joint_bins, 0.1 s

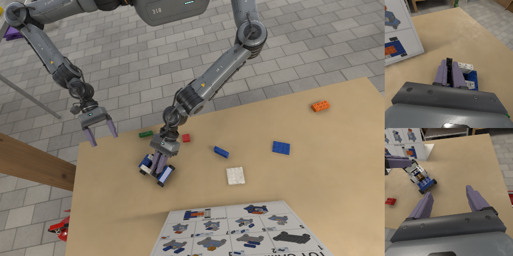R joints 96 94 -126 124 -7 -21 -96, 496 -394 140, 80 16 -57, 20 -98 1, 80. L joints 71 1 -90 64 -22 -25 -94, 653 -197 112, 60 -55 -58, -68 -74 0, 14. Torso joints 336. Camera 899 2 785, -49 -5 -87, 17 97 -15

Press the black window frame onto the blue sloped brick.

128 128 128 128 128 128 128 218 127 128 127 126 129 129 127 0 128
